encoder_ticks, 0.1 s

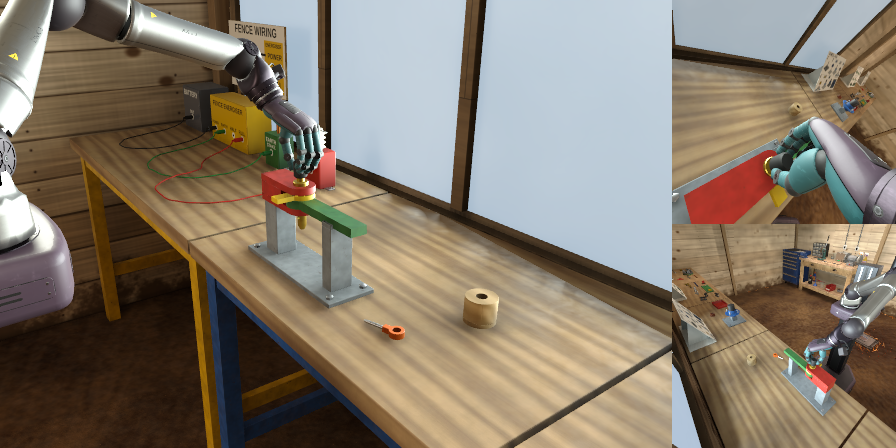R joints -51 61 -52 69 8 56 78, 658 143 1029, 1 -1 -100, 50 -86 1, 20, tips 15 27 124, 21 62 125, 3 63 125, -13 56 122, -27 59 109. Torso joints 765. Base. Camera -19 -823 1381, 58 72 -38, 78 -62 0
1472,2738,1458,2836,2134,2685,2931,20,15,27,124,21,62,125,3,63,125,-13,56,122,-27,59,109,765,0,0,2048

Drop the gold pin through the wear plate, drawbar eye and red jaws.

1472,2739,1458,2834,2134,2686,2931,5,15,32,123,21,60,124,3,60,124,-13,56,122,-27,59,109,766,0,0,2048
